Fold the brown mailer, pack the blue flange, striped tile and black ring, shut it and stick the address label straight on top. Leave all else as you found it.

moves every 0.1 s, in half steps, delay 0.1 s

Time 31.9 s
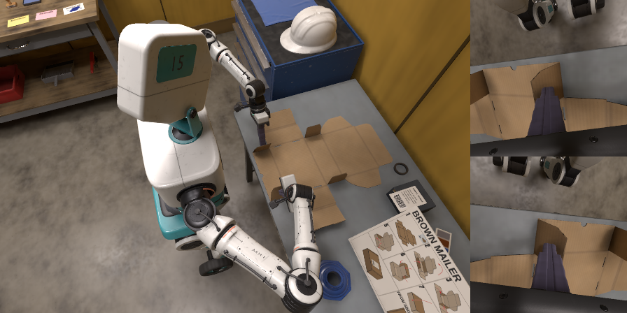C560 R528772361489591540476458588000e522687264 L512771418511591460476542588000e455696500

R489530539 L509532462e536510484
R491536532e525512537 L509536468
R494534524e519510531 L507536475
R495530518 L506532479
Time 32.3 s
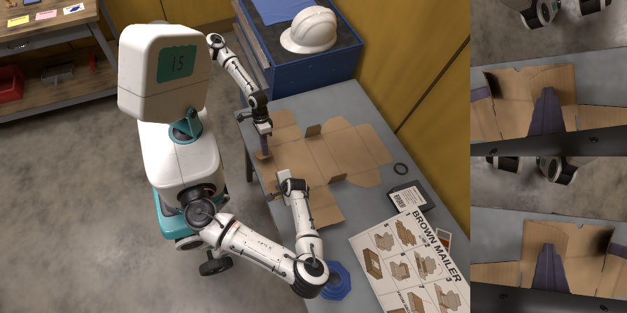C560 R525779370489591540476458588000e528689272 L514779409511591460476542588000e464699495

R496526514 L504526486
R496520511 L502520490
R498514507 L502514493
R498516507 L502514493
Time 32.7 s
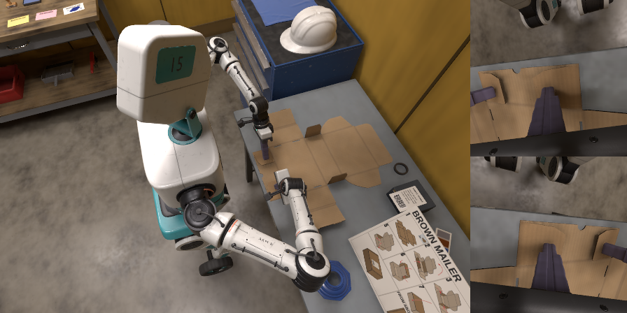C560 R524783372489591540476458588000e531691276 L515783407511591460476541588000e467702493

hold
R498512507 L500510494
R499496501497500500500 L500494500501500501500
R502476493490500498500 L498476507508500503500
R507454478479500494500 L494452524521500506500
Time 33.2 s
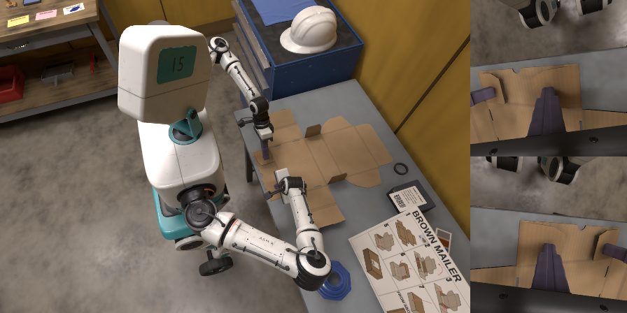C560 R524782372490591539476460588000e531691277 L515782407511592461475540588000e467701493

R509444465475500493500 L489442536527500506500
R506462473483500496500 L493462525517502504500
hold
L500500500501500501500
